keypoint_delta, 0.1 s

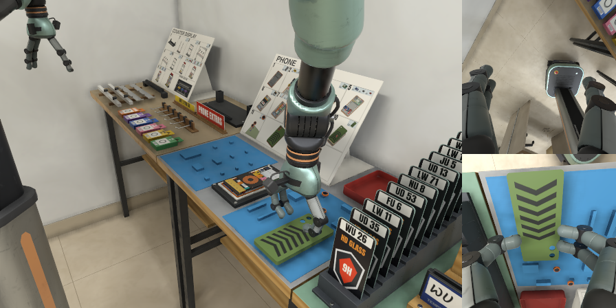R 131 452 557, 1 100 0, -55 0 84, 46, tips 0 -32 129, 12 31 131, -12 31 131. L -585 255 1110, 0 100 0, 96 0 -29, 126, tips 0 75 145, 12 -74 147, -12 -74 147. Base. Camera 1283, 0 46 89, 100 0 0

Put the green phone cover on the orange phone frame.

R501501500497501503501501495t500500500i500500500m500501500 L500500500 B500500500
